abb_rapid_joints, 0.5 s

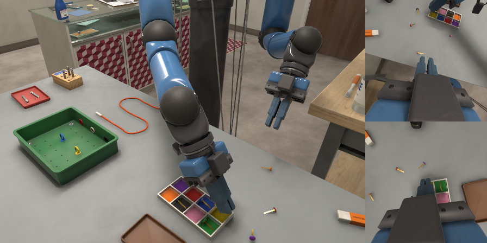R joints -11 31 61 22 -64 -41, 694 -21 44, 39 42 -82, 73 -69 -1, 2. L joints -3 -9 122 21 -76 -29, 488 119 105, 56 -37 -74, -56 -83 0, 9. Torso joints 682. Camera 1058 -110 503, -82 0 -57, 0 100 1
T_ROB_R: MoveAbsJ [-10.8,30.8,61.1,22.2,-64.3,-40.5], vmax, fine, tool0;
T_ROB_R: g_MoveTo 2.0;
T_ROB_L: MoveAbsJ [-2.8,-9.4,122.3,20.9,-76.1,-29.3], vmax, fine, tool0;
T_ROB_L: g_MoveTo 9.3;
Set_torso [681.9];

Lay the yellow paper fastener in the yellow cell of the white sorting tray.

T_ROB_R: MoveAbsJ [-10.8,31.3,57.1,22.9,-61.0,-42.1], vmax, fine, tool0;
T_ROB_R: g_MoveTo 0.0;
T_ROB_L: g_MoveTo 9.6;
